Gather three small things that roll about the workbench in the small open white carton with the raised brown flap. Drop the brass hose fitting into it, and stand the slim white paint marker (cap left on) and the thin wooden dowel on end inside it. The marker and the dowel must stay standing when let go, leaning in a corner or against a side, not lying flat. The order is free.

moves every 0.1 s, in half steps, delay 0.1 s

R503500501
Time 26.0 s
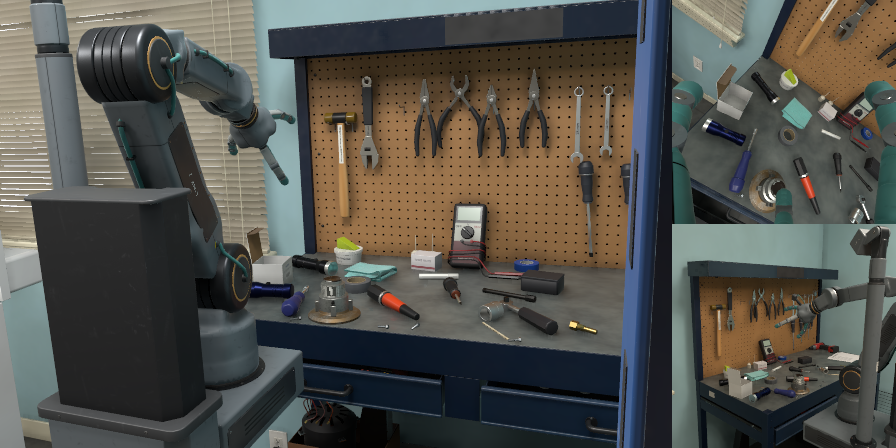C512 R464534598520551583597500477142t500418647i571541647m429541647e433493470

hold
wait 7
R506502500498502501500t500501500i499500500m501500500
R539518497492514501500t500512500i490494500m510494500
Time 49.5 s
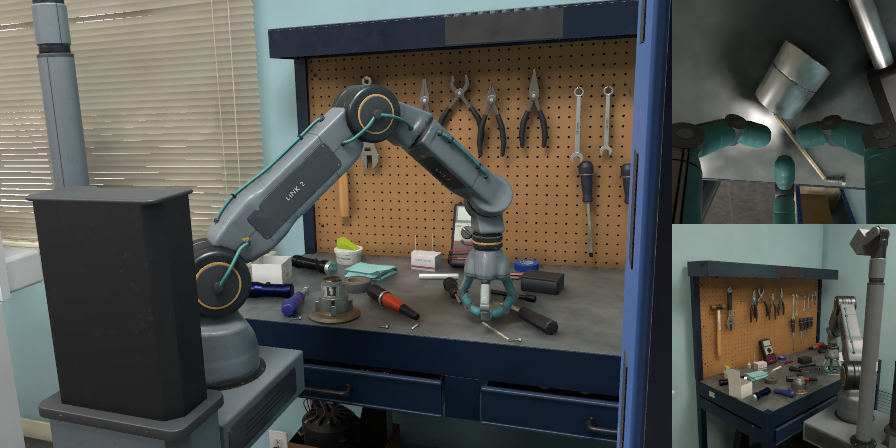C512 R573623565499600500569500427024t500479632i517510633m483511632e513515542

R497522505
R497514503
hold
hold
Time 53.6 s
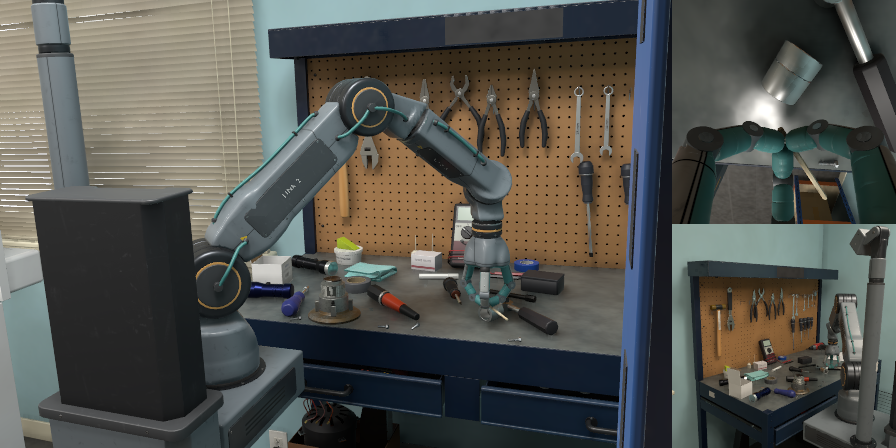C512 R573616565500600500569500428002t500491633i509505633m493503633e511512541

hold
R481470513511504494500
R463444527522506490500
R442418541533510485500
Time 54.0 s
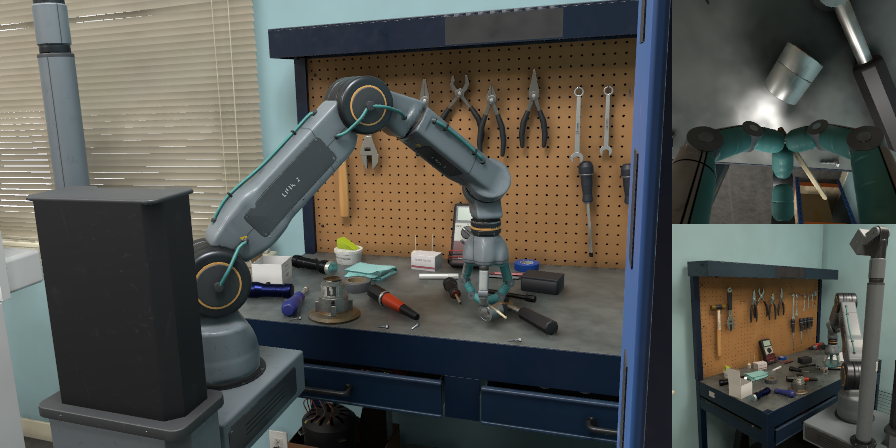C512 R572614566501600502568501427002t500491633i509505633m493503633e510511540

R429408547538512483500
R421408552540514482500
R415412554540514482500
R409420556538516483500
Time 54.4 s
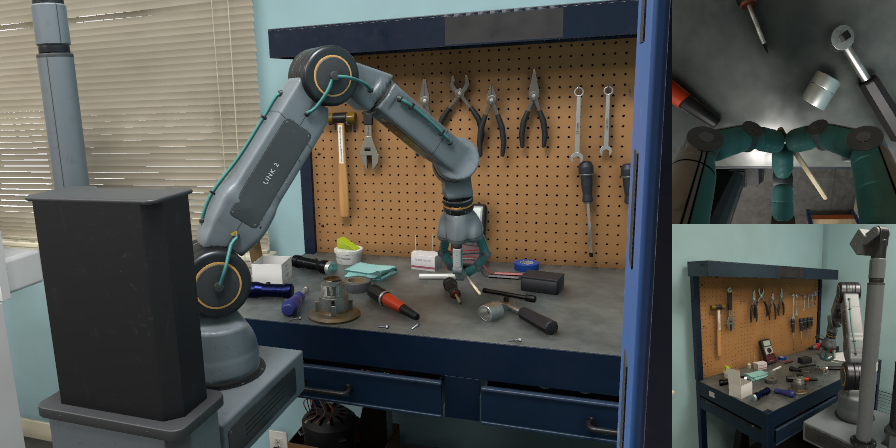C512 R562600574511597522564510424002t500491633i509505633m493503633e496498536

R407430557537516485500
R405440557536514488500
R405448557533514491500
R404458558530512494500
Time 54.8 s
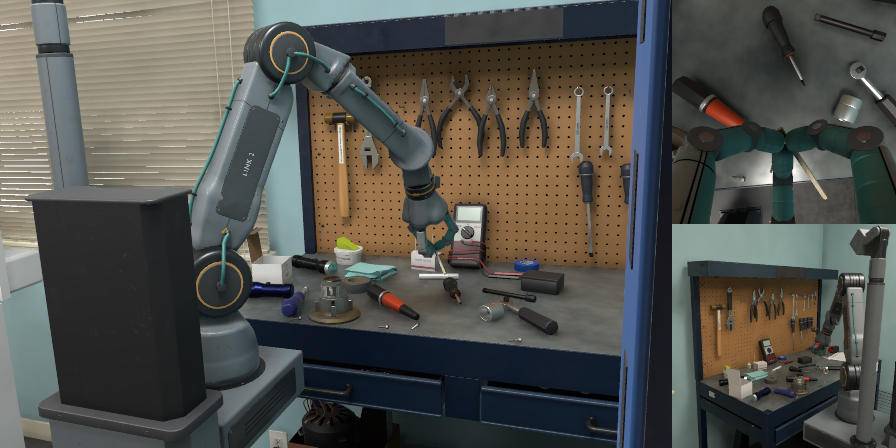C512 R547589584522589540559520422002t500491633i509505633m493503633e478488531

R404464560528510497500
R403470563527508499500
R403474563524506502500
R402480565523504505500
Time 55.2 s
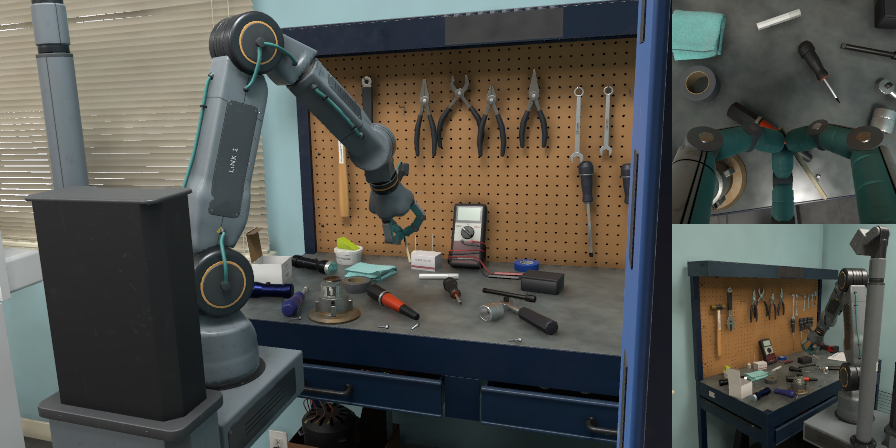C512 R532583595527581551555531422002t500491633i509505633m493503633e465484528

R402482565522502509500
R400484568523500511500
R400486568522498514500
R399488570522496516500
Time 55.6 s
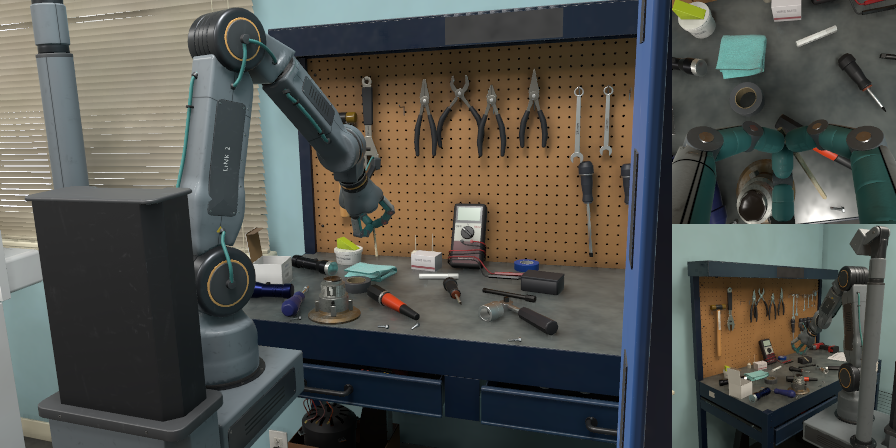C512 R516580606524576561552543426002t500491633i509505633m493503633e457483526

R398488573523496518500
R399490575522494520500
R397490577522492522500
R399494583523492524500
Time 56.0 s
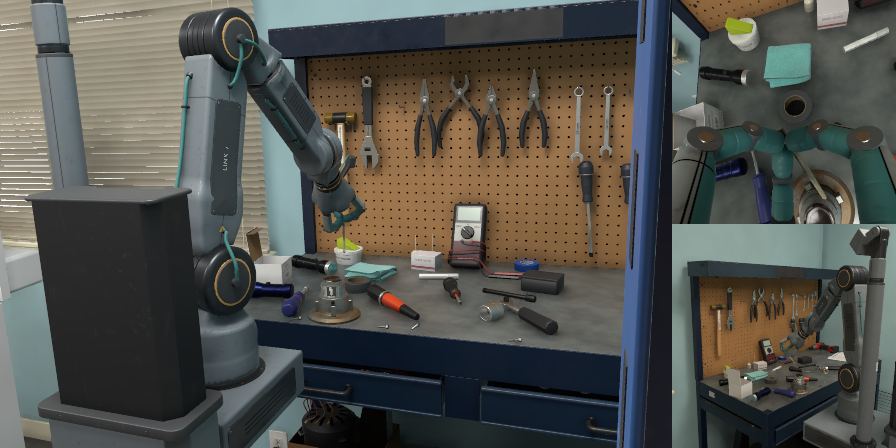C512 R500578617516570569549555433002t500491633i509505633m493503633e454482527

R401498587525492525500
R402504592526492527500
R407510599528492526500
R413514605527494525500
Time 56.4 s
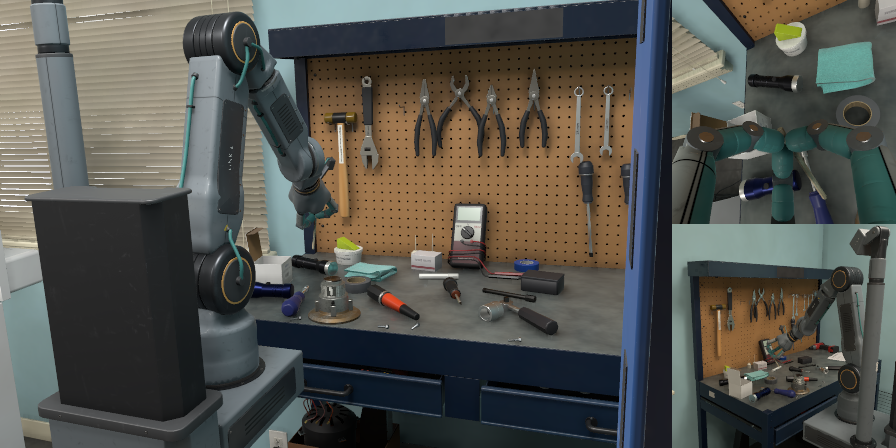C512 R483578632504562578543570443002t500491633i509505633m493503633e454483533

R422520613529496524500
R432524618532498519500
R444528620532502514500
R458528612531504511500
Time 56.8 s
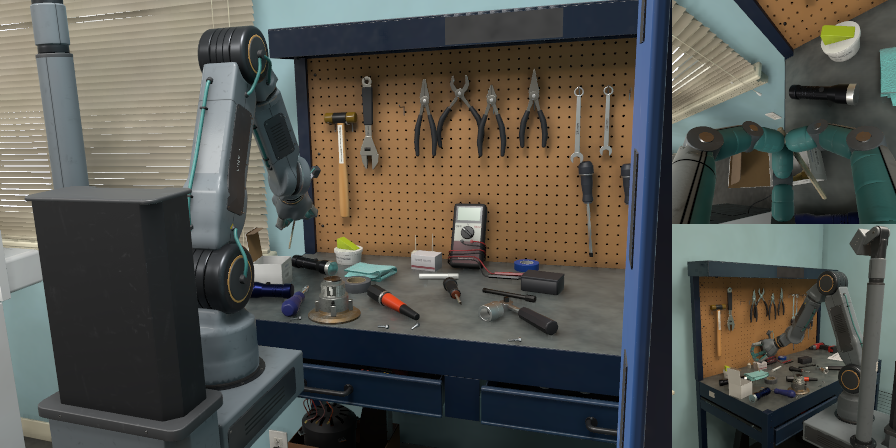C512 R470581650495549587535582455002t500491633i509505633m493503633e457487547

R471526594525506506500
R483518563
R493508534511504501500
hold
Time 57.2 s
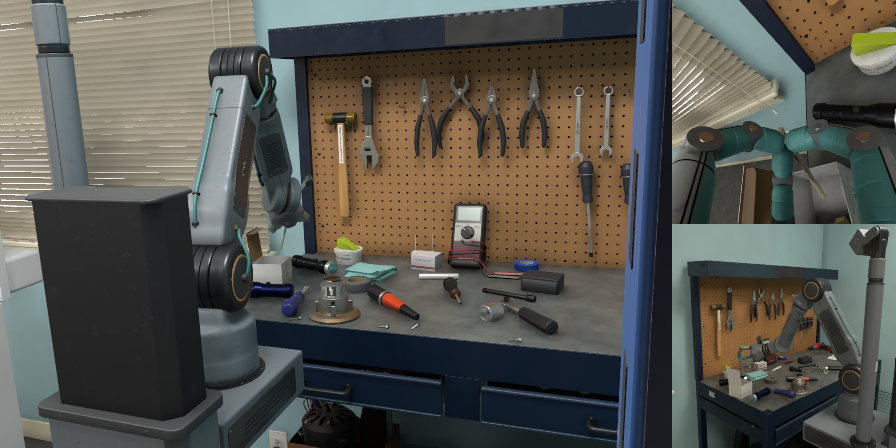C512 R465585664496538592531588465002t500491633i509505633m493503633e457495563

hold
hold
hold
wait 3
R503500497
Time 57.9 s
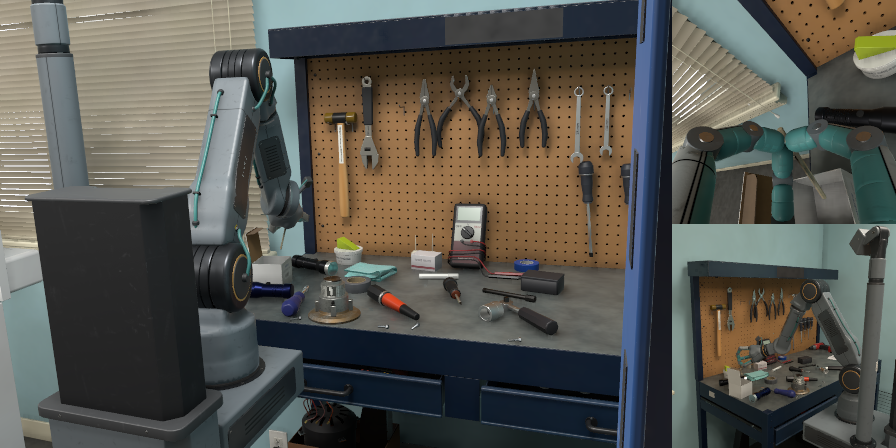C512 R465585665497536593531589466002t500491633i509505633m493503633e457496565

hold
hold
R502498499
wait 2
R498498501497512497500
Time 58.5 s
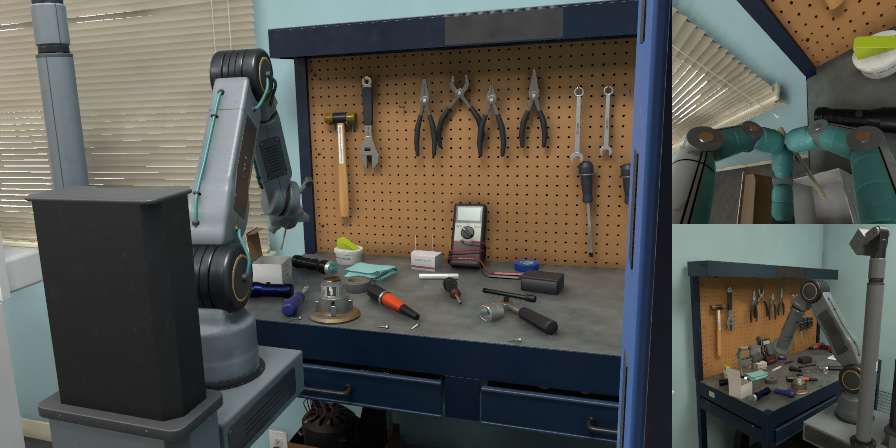C512 R466585665497537593531589466002t500491633i509505633m493503633e457496565

R496500499496524493500
R495502497494526494500
hold
R501500496497510499500
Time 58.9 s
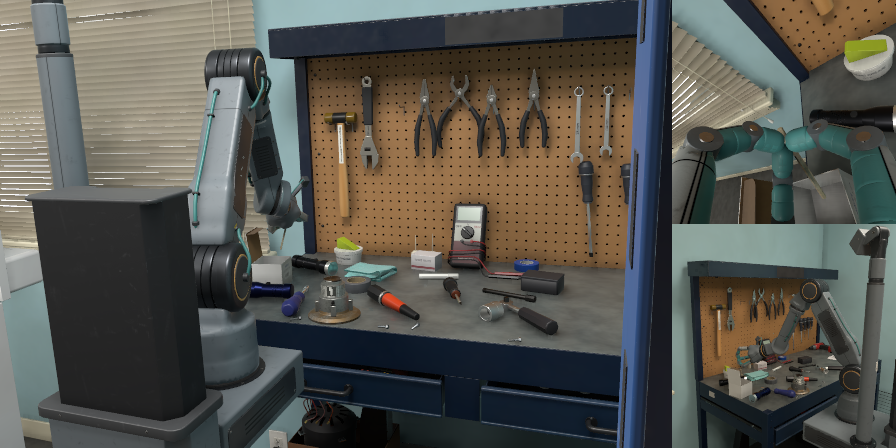C512 R465585665506538592530588462002t500491633i509505633m493503633e454495565

hold
hold
R500498500
hold
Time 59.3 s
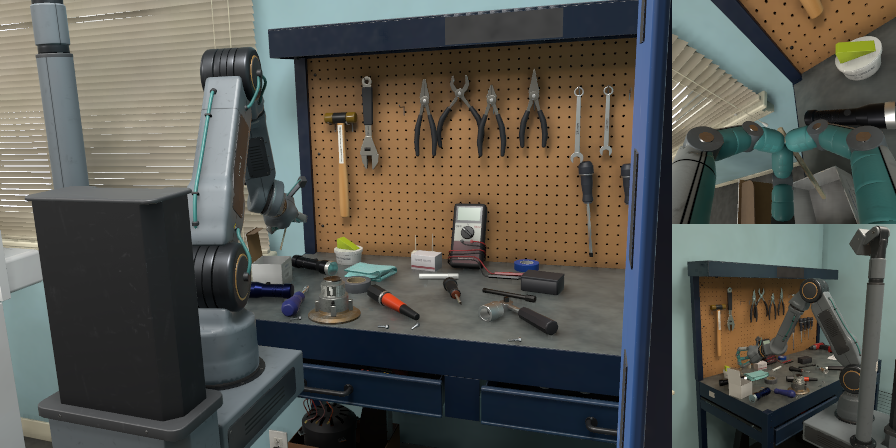C512 R465585665510539591528587460002t500491633i509505633m493503633e452495565

hold
R499524498498498501500
R497548499496496501500
R497568499
R497572499499496503500
